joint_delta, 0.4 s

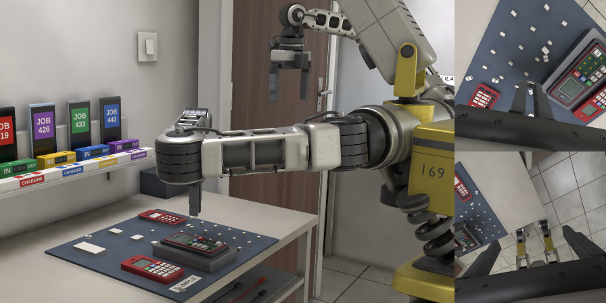R joints 134 17 -102 83 -49 98 -116, 401 -44 332, 0 0 -100, 0 -100 0, 110. L joints 82 63 -80 113 87 -94 -95, 406 275 83, 1 0 -100, -58 81 0, 13. Torso joints 287. Base. Camera -486 1020 466, 71 -67 -20, -68 -73 2

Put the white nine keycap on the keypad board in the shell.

R500500500500500500500500 L463677510675510531323497
